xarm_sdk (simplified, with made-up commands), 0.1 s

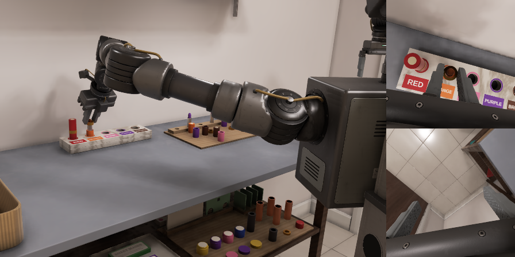R 571 -311 263, 0 0 -100, 0 100 0, 110. L 562 724 90, 45 29 -84, 55 -84 0, 23. Base. Camera -761 623 460, 94 -18 -29, -17 -98 5
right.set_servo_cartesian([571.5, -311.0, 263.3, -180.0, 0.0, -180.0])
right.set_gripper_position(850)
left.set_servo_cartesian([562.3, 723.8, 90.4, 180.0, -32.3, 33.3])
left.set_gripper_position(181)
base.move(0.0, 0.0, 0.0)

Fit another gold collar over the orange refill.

right.set_servo_cartesian([571.7, -311.5, 262.9, -180.0, 0.0, -180.0])
left.set_servo_cartesian([563.8, 724.6, 89.1, 179.9, -32.2, 33.3])
left.set_gripper_position(4)
